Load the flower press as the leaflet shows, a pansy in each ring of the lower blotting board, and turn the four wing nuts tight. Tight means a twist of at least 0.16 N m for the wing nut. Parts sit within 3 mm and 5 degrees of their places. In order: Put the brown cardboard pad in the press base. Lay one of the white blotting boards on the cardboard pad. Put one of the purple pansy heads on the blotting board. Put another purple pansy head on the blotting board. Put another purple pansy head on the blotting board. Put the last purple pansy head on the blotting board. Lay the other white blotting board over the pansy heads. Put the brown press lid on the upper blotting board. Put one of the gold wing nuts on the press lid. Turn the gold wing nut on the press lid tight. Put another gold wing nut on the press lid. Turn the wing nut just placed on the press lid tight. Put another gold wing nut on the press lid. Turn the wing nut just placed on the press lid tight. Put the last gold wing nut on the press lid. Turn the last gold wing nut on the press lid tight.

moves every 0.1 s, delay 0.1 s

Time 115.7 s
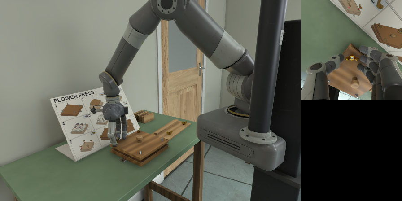C516 R458605458500600500508500600045t500465676i530531678m500534678r470531678e517470414

R501500500i500502500
R507500502r500501500
R512499506
R512499510
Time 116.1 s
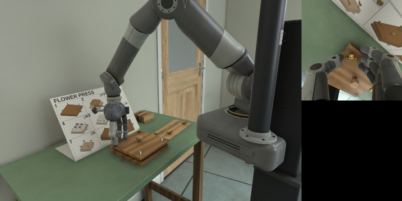C516 R461605459500600500508500600045t500465676i530533678m500534678r470533678e518469415

R507500510
R497500504
R488500499
R481500501
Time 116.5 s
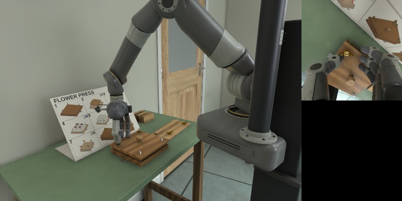C516 R460605462500600500508500600045t500465676i530533678m500534678r470533678e517470416

R479500507t500499499
R485500516
R492500521
R502500522
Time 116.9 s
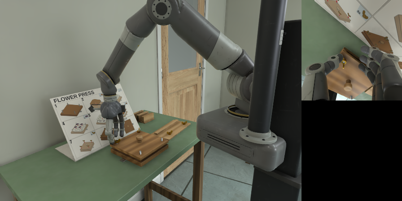C516 R453605467500600500508500600048t500462676i530533678m500534678r470533678e513474419

R511500519t500503499
R519500512
R523500504t500504500
R522500495t500504500
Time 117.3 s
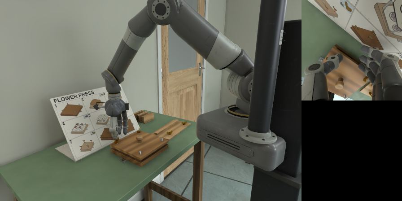C516 R460605473500600500508500600046t500464675i530533678m500534678r470533678e515472423

R518501485
R510501478
R501500476
R490500479t500497501
